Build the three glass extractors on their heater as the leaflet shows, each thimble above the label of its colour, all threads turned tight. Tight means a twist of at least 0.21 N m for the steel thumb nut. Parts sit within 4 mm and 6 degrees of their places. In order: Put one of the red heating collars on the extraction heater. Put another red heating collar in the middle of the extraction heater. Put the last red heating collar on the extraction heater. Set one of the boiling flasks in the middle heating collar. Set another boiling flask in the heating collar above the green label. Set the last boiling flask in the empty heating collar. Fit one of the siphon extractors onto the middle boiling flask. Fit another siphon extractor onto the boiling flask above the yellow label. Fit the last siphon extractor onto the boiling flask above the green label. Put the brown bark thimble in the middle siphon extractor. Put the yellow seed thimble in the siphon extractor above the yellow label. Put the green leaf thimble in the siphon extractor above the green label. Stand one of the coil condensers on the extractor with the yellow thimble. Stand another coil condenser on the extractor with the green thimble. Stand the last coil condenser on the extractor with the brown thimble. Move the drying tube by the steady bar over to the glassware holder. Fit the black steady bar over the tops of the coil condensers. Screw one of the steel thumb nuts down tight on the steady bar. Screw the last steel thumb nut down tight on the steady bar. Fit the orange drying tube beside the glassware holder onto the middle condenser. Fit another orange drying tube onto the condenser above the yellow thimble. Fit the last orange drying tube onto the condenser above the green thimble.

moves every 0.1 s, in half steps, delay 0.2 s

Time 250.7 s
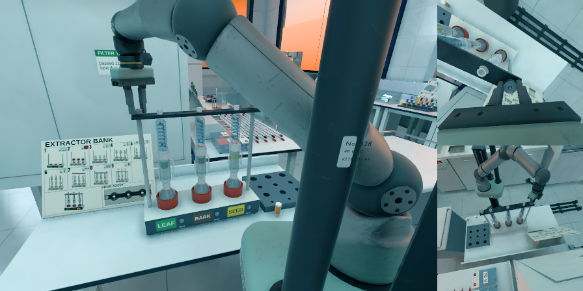C521 R440539413500600499437500422027e497488344

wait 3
R497500500501448501511
R496498501501400501500
R496498501500386500500
R500500503500386500500
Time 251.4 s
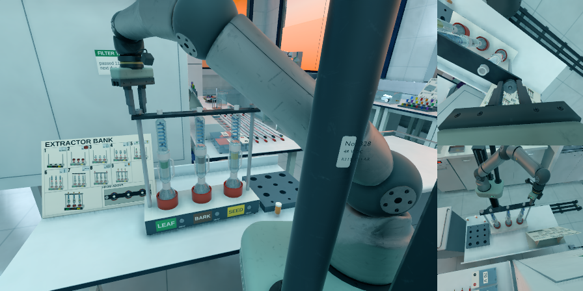C521 R440539413500600500450500414032e498487344

R501500501500384500500e513488510
R501500499500384500500
R499500499500386500500
R501500501500386500500
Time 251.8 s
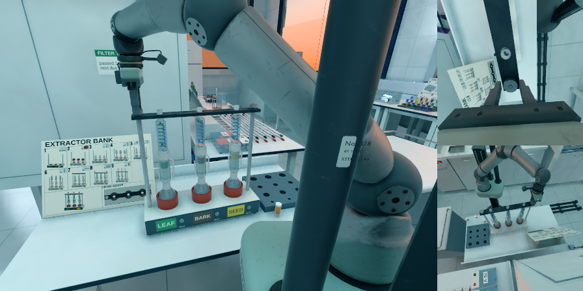C521 R439539414500600500535500406038e501484348

R501500501500386500500
R500500500500386500500e511492511
R500498500500386500500
R500500500500386500500
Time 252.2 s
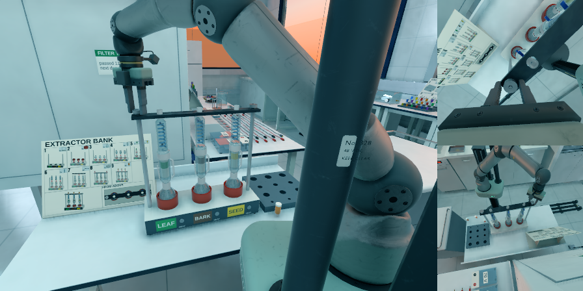C521 R439539413500600500597500478038e505481351

R500500500500386500500
R500500500500386500500
R500500500500386500500e510496513
R500500500500386500500
